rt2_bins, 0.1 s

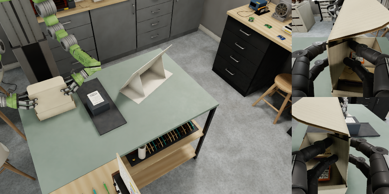R 626 -88 1038, 14 94 -30, 99 -11 9, 22, tips 19 -21 145, 18 17 146, -18 20 145, -18 -12 145. L 628 85 1038, 11 -95 -30, -99 -9 -9, 27, tips 18 23 146, 18 -20 146, -18 -22 146, -18 14 146. Base. Camera 1736 39 2075, -57 34 -75, 50 86 1

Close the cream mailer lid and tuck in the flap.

0 122 128 126 128 113 128 255 128 129 128 128 126 128 128 127 128 128 130 128 122 127 126 128 113 127 229 128 128 128 128 128 128 128 128 128 128 127 128 128 128 128
